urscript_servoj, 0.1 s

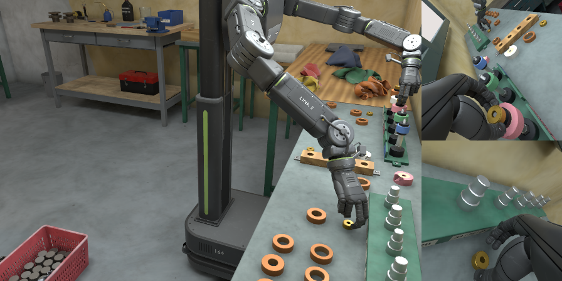R joints 53 69 -89 68 42 -41 88, 485 -595 29, 0 0 -100, 57 -82 0, 39, tips 13 14 105, 20 65 105, 5 65 105, -8 34 56, -17 33 50. L joints 76 18 -92 50 119 -59 -69, 609 48 141, 0 0 -100, -2 100 0, 23, tips 12 -22 104, 20 -58 105, 6 -57 105, -8 -36 47, -18 -35 43. Torso joints 779. Base. Camera 442 -1351 563, -35 83 -43, 92 39 0
servoj([0.9321, 1.2025, -1.5569, 1.1830, 0.7378, -0.7106, 1.5311]) # right
rq_move(133) # right
set_thumb([0.013, 0.014, 0.105]) # right
set_index([0.020, 0.065, 0.105]) # right
set_middle([0.005, 0.065, 0.105]) # right
set_ring([-0.008, 0.034, 0.056]) # right
set_little([-0.017, 0.033, 0.050]) # right
servoj([1.3318, 0.3090, -1.6001, 0.8681, 2.0738, -1.0330, -1.2100]) # left
rq_move(184) # left
set_thumb([0.012, -0.022, 0.104]) # left
set_index([0.020, -0.058, 0.105]) # left
set_middle([0.006, -0.057, 0.105]) # left
set_ring([-0.008, -0.036, 0.047]) # left
set_little([-0.018, -0.035, 0.043]) # left
set_torso([0.779])
set_base([0.000, 0.000, 0.0000])

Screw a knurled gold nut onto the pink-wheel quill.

servoj([0.9047, 1.1724, -1.5576, 1.1390, 0.7234, -0.6812, 1.5548]) # right
rq_move(134) # right
set_thumb([0.013, 0.013, 0.105]) # right
set_index([0.020, 0.064, 0.105]) # right
set_middle([0.005, 0.064, 0.105]) # right
set_little([-0.018, 0.033, 0.050]) # right
servoj([1.3823, 0.4183, -1.7149, 1.1277, 1.9244, -0.7541, -0.7151]) # left
rq_move(169) # left
set_thumb([0.012, -0.020, 0.104]) # left
set_index([0.020, -0.061, 0.105]) # left
set_middle([0.006, -0.061, 0.105]) # left
set_ring([-0.008, -0.035, 0.047]) # left
set_little([-0.018, -0.034, 0.043]) # left
set_base([0.000, 0.000, -0.0002])
